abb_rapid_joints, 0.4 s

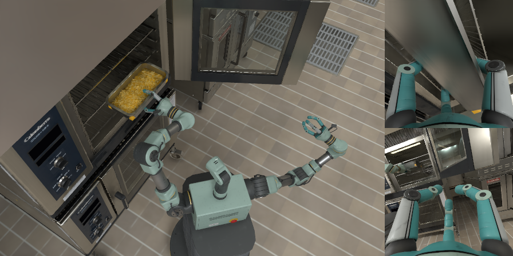R joints 20 53 63 68 -101 123 -136, 361 -615 1047, 71 63 32, 63 -36 -69, 30, tips 0 -23 147, 19 12 147, -20 11 147. L joints 162 18 -133 110 -163 123 64, 516 266 1320, 71 70 11, -7 -7 99, 58, tips 0 37 146, 24 -28 146, -25 -28 146. Torso joints 199. Camera -584 309 2709, 52 -14 -84, -22 -97 2
T_ROB_R: MoveAbsJ [20.3,53.2,63.5,68.1,-100.8,122.9,-135.6], vmax, fine, tool0;
T_ROB_R: g_MoveTo 29.8;
T_ROB_R: Set_thumb [0.0,-23.2,146.8];
T_ROB_R: Set_index [19.4,11.6,146.5];
T_ROB_R: Set_middle [-19.8,11.2,146.6];
T_ROB_L: MoveAbsJ [162.1,18.5,-132.8,110.0,-163.2,123.2,64.0], vmax, fine, tool0;
T_ROB_L: g_MoveTo 58.4;
T_ROB_L: Set_thumb [0.0,36.8,146.0];
T_ROB_L: Set_index [24.5,-28.3,146.2];
T_ROB_L: Set_middle [-24.7,-28.1,146.2];
Set_torso [198.7];

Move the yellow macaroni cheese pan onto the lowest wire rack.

T_ROB_R: MoveAbsJ [19.9,53.0,63.8,67.7,-101.0,123.4,-136.5], vmax, fine, tool0;
T_ROB_R: g_MoveTo 30.0;
T_ROB_R: Set_thumb [0.0,-23.0,146.1];
T_ROB_R: Set_index [19.5,11.9,146.3];
T_ROB_R: Set_middle [-20.2,11.3,146.3];
T_ROB_L: MoveAbsJ [162.1,18.3,-133.4,110.9,-164.9,123.9,64.6], vmax, fine, tool0;
T_ROB_L: g_MoveTo 43.5;
T_ROB_L: Set_thumb [0.0,32.3,145.2];
T_ROB_L: Set_index [20.5,-12.1,144.3];
T_ROB_L: Set_middle [-20.6,-11.9,144.2];
Set_torso [156.7];
